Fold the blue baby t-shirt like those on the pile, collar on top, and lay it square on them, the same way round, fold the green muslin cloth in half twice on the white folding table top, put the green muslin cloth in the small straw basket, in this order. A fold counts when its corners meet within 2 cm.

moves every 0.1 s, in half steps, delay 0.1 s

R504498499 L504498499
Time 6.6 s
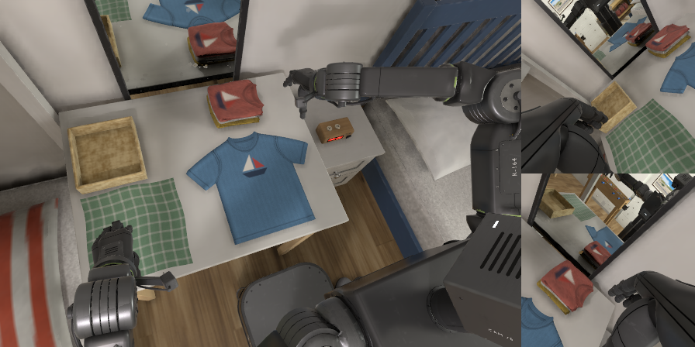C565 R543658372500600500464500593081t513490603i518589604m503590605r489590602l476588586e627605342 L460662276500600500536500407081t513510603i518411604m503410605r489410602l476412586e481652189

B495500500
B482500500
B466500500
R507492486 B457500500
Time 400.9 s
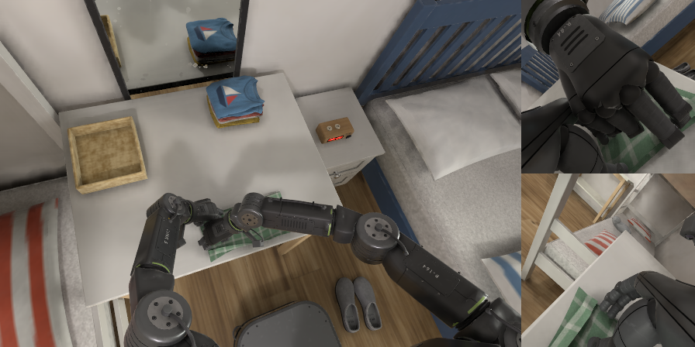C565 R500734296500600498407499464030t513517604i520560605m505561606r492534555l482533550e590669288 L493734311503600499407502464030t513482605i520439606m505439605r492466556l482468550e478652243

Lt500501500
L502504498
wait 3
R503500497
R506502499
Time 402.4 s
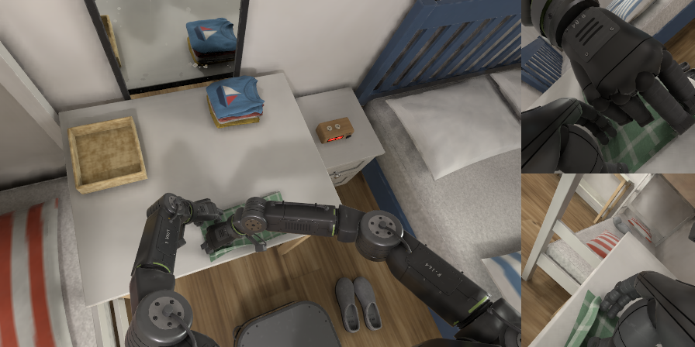C565 R502734293499600498407499464030t513517604i520560605m505561606r492534555l482533550e592670290 L493734311502600499407502464030t513482605i520439606m505439605r492466556l482468550e478652244

R508498482e509510502 Lt499503500
R508498482
R509500484
R509498484
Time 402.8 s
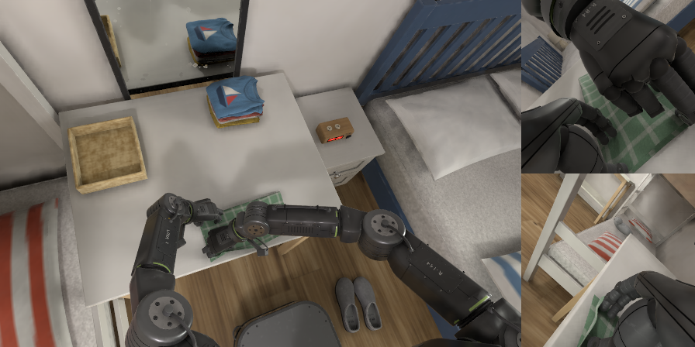C565 R503735290499600498407499464030t513517604i520560605m505561606r492534555l482533550e595671291 L493735311502600499407502464031t513482605i520439606m505439605r492466556l482468550e478652244

R509498484
R509498484
R507500484e506512499
R507500486e505516497
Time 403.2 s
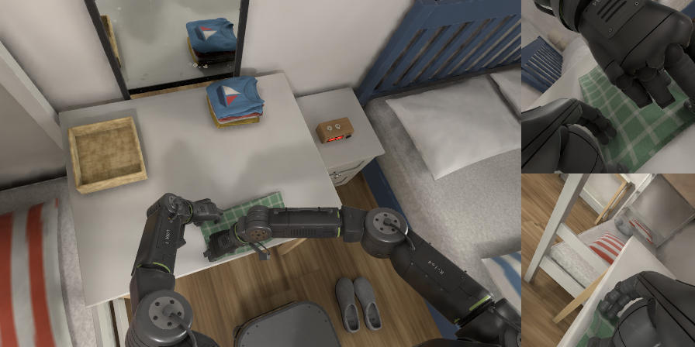C565 R504734288499600498407499464030t513517604i520560605m505561606r492534555l482533550e596671292 L493735311502600499407502464031t513482604i520439606m505439605r492466556l482468550e478652244

R506498488e503514497
R505498493
hold
hold
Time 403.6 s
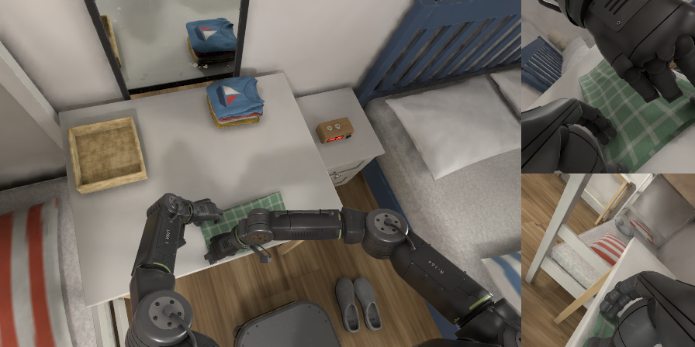C565 R505734286499600498407499464030t513517604i520560605m505561606r492534555l482533550e597673292 L493735311502600499407502464031t513482604i520439606m505439605r492466556l482468550e478652244

hold
hold
Lt499503500
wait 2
R502496500
R502494500
R502488500502498500500
R500486500
R498482502
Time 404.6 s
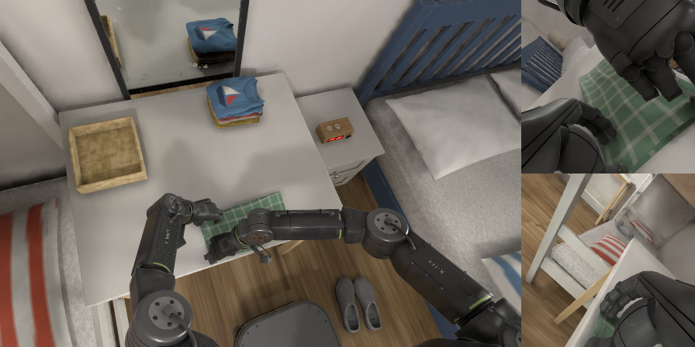C565 R505734286500600498407499464030t513517604i520560605m505561606r492534555l482533550e598673292 L493735311502600499407502464031t513482604i520439606m505439605r492466556l482468550e478652244

R495482507
R492482512
R491488514 Lt500503501
R491494514500500500500
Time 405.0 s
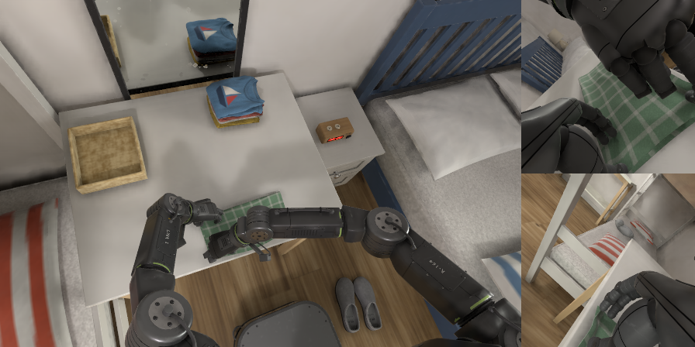C565 R504731287500600499407499464030t513517604i520560605m505561606r492534555l482533550e597671292 L493735311502600499407502464031t513482604i520439606m505439605r492466556l482468550e478652244

R493502514 Lm500499499
R494504510
R495506507 Lm500499500
Lm500500501
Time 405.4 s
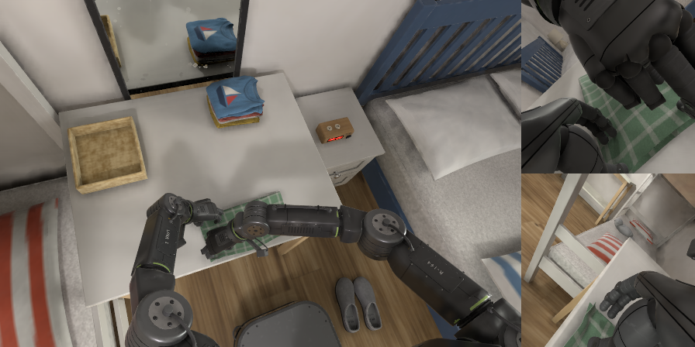C565 R502731290500600498407499464030t513517604i520560605m505561606r492534555l482533550e594671291 L493735311502600499407502464031t513482604i520439606m505439605r492466556l482468550e478652244

hold
Lt499504501m500501500
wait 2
R504500499
R504502499
R506504499 Lt499504500
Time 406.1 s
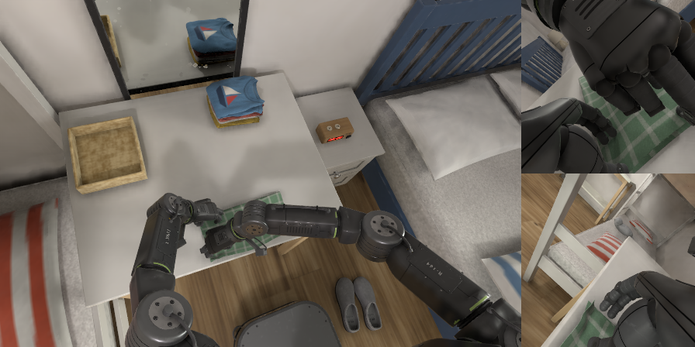C565 R502731290500600499407499464030t513517604i520560605m505561606r492534555l482533550e594671290 L493734311502600499407502464031t513482605i520439606m505439605r492466556l482468550e478652244

R505506497 L502504498
R505508497498502500500
R505508497
R506506499
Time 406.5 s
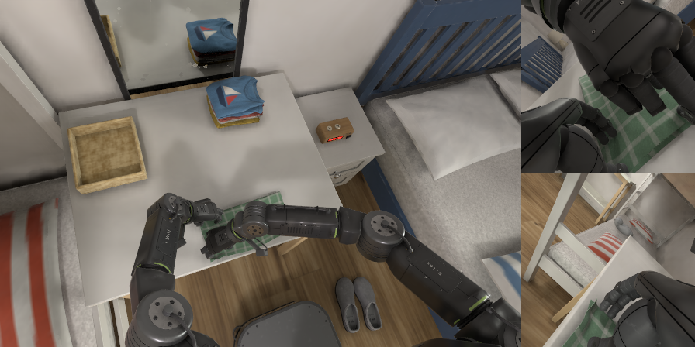C565 R502733290500600498407499464030t513517604i520560605m505561606r492534555l482533550e594672290 L493734311502600499407502464031t513483605i520439606m505439605r492466556l482468550e478652244

R506504499
hold
hold
R502500498
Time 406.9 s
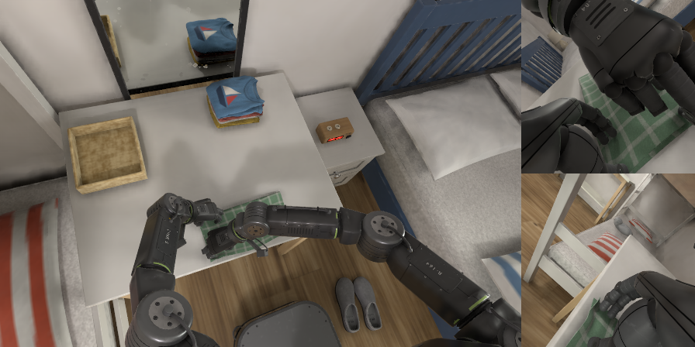C565 R503734290500600498407499464030t513517604i520560605m505561606r492534555l482533550e595673290 L493734311502600499407502464031t513483605i520439606m505439605r492466556l482468550e478652244

Lt500503500
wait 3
R502502500
R502504500 Lt499502500
R502506500
R502506500 L501504496
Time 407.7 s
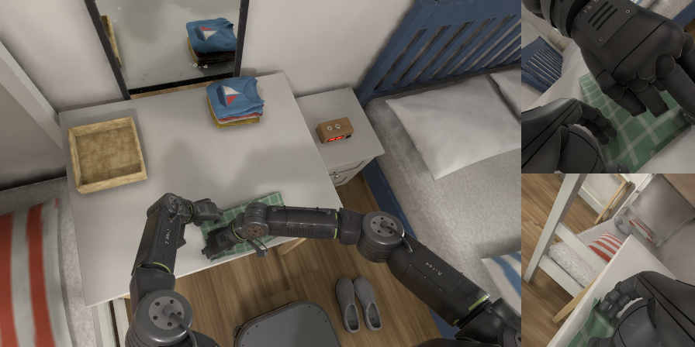C565 R503734290500600498407499464030t513517604i520560605m505561606r492534555l482533550e595673290 L493735312502600499407502464031t513483604i520439606m505439605r492466556l482468550e478652244

R503506497
R503506497m500501500 L502504498
hold
Rt500501500 Lt500502501
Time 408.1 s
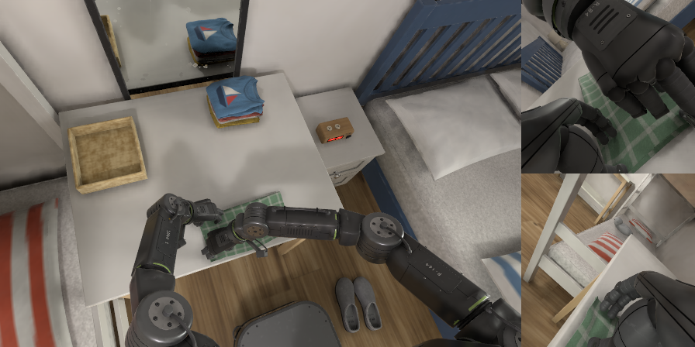C565 R502735290500600498407499464031t513517604i520560605m505560605r492534555l482533550e594674289 L493735311502600499407502464031t512483604i520439606m505439605r492466556l482468550e478652244

hold
R502504500i500501500m501501500 Lt500502501
L502506498
Rt500501501
hold
L502504498
hold
R504506499500500500500m499500500
R504504499501500496500 L502504498498502502500
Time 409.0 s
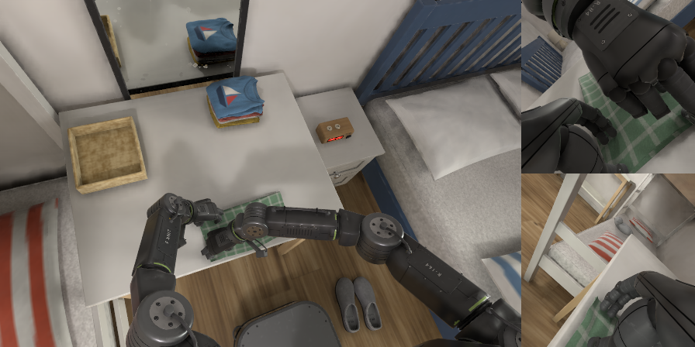C565 R502735290500600498407499464031t513517605i520561605m506561605r492534555l482533550e594673289 L493734311502600499407502464031t512483605i520439606m505439605r492466556l482468550e478652244

R502504500503498493500 L502506498497502507500
R502504500503498493500
R502504500 L502504498
Rm500500501
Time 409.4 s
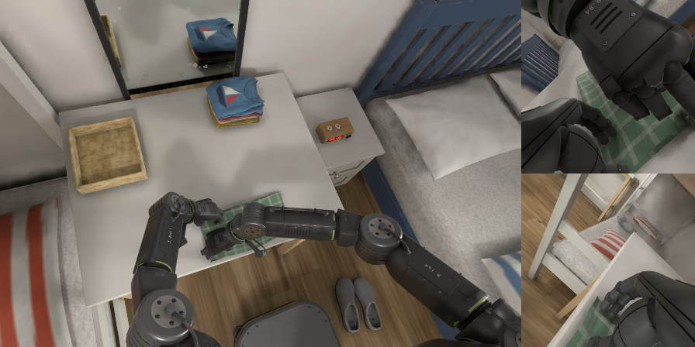C565 R502735290503600499407503464030t513518605i520561605m505561605r492534555l482533550e593673289 L493735311499600498407499464032t512483605i520439606m505439605r492466556l482468550e479652244

hold
Ri500500501 Lt500501500
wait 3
Rt500505499i500496500m500498500 Lt500497500i500504500m500502501
R506504501500502500500t500507499i500494500m500495500 L502504498t500494500i500506500m500505500
R508504500500502502500i500494500 L504504499500500498500
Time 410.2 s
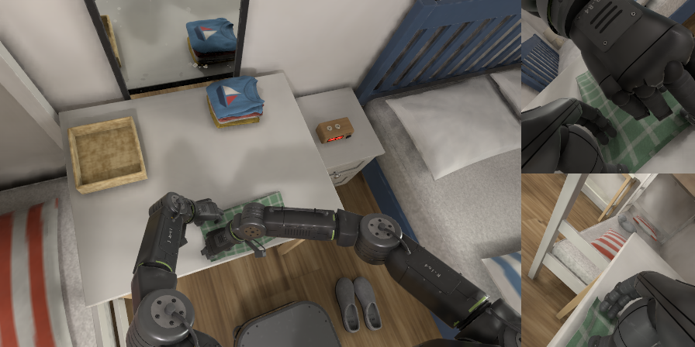C565 R502735290503600499407503464027t513520605i520560606m505560605r492534555l482533550e593673289 L493735311500600498407499464030t512482605i520440606m505440605r492466556l482468550e479652244

R511504502t500504500i500494500m500495500 L506504501t500494500i500506500m500505500
R511504504t500503500i500494500m500495500 L511504502t500494500i500506500m500505500
R513502503t500503500i500494499m500495500 L513504501i500506500m500505500
R513504503t500504500i500494499m500495500 L513504501t500494500i500507500m500505500
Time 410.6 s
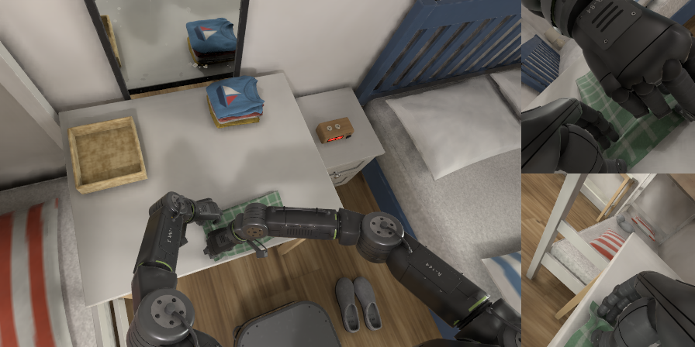C565 R503735290502600499407502464015t513526604i520553606m505553605r492534555l482533550e594673290 L494734312500600498407500464018t513477605i520447606m505447605r492466556l482468550e479652245

R513504503i500494500m500495500 L513504501t500493499i500507499m500505500
R513502503t500504500m500496500 L511504502t500493499i500507499m500505500
R513502503t500504500i500496500m500496500 L511504502t500493499i500506499m500505500
R513504503t500505500i500494500m500495500 L511502502i500505500m500505500
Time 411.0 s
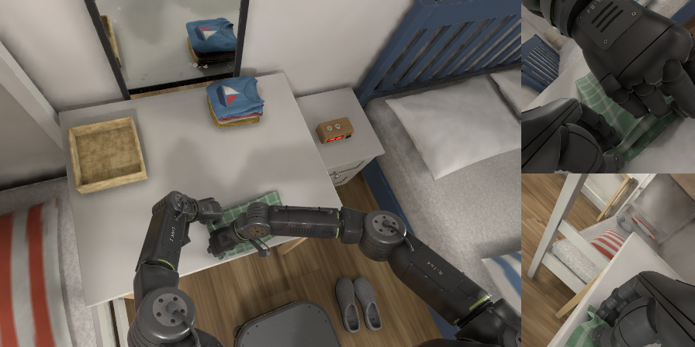C565 R505735291502600499407502464007t513529605i520547606m505549605r492534555l482533550e596673291 L496735312500600498407500464007t513472605i520454605m505452605r492466556l482468550e479652245

R511504502t500506500i500494499m500495500 L511502502t500499500i499505500m500505500
R509504502t500507500i500494499m500495500 L508504500i499506499m500506500
Rt501507500i500495499m500495500 Li499506498m500506499
Rt501504499m500494499 L504504499t499495499i499503499m500501499
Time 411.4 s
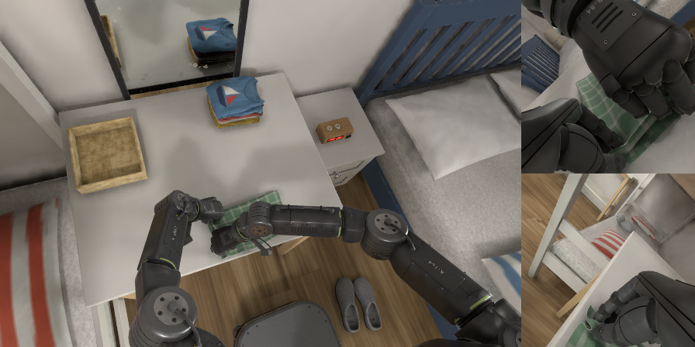C565 R506735291502600499407502464000t512531606i521543606m505545606r492534555l482533550e597673292 L497734313500600498407500464003t513473605i521457606m505457606r492466556l482468550e480652246

R504504499t501511497i498495498m500495498l500500499 Lt500486496i498506498m499504497r500500499l500499499
Rt502520493i496492497m499492496r500500498l500500498 L502502498t501478492i496509496m499507495r500500497l500500498
Rt503527489i495489495m498489493l501500498 Lt502475490i496512495m499509495l501500498
Rt503528488i496487494r500500497l501500498 Li496511495m499509495l501500498
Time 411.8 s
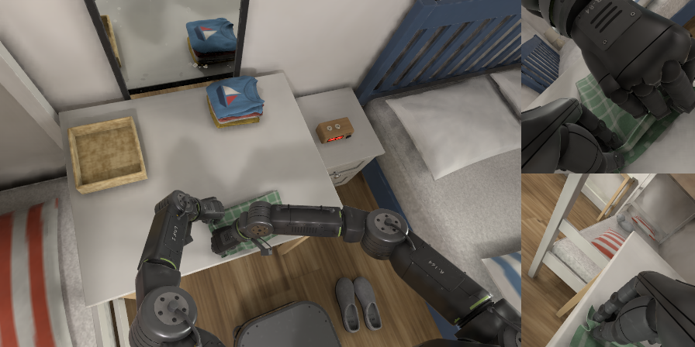C565 R506735291502600499407502464000t512531606i521542606m506543606r492534555l482533550e597673292 L497734313500600498407500464000t513471605i520459605m505459605r492466554l482467549e480652246

Rl501501498 L502502500r500500498l501500498
Rr500500498 Lr500500498
Rr500500498l500500498 Lr500500498l500500498
Rr500500498l500500498 Lr500500498l500500498
Rr500500498 Lr500500498
Rr500500498l500500498 Lr500500498l500499498
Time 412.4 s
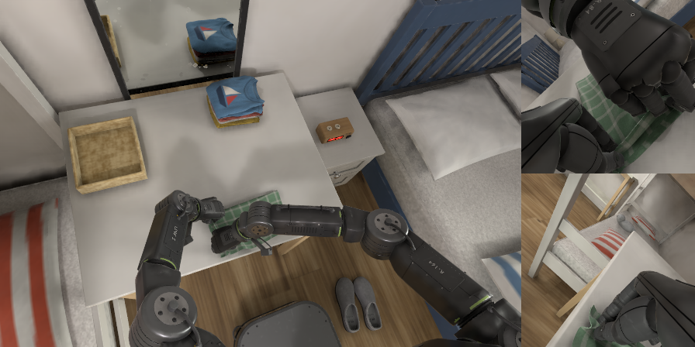C565 R506735291502600499407502464000t511531606i515542605m506542605r492534551l482534546e597673292 L497734313500600498407500464000t513471605i515459605m506461604r492466550l482467545e480652246

R504502499r500500498 Lr500499498
R504498499r500501498l500501498 L502498498
R504494499 L502494498l500499499
R504490499 L502490500r499499499
R504484499498500502500r500501499 L502482500500498498500
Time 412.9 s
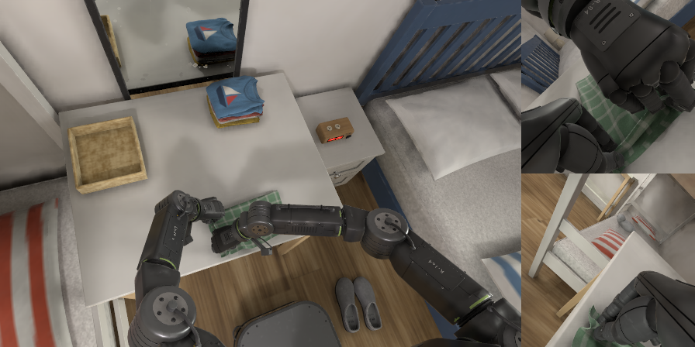C565 R506734292502600499407502464000t511531606i515542605m506542605r492535548l482535543e597673292 L497734313500600498407500464000t513471605i515459605m506461604r492465548l482466543e479651245

R506478499 L504476499
R508474498 L506474499r500499499l500499500
R508474498498498502500r499501499 L506474499
R508474498499498504500 L506474501500500502500
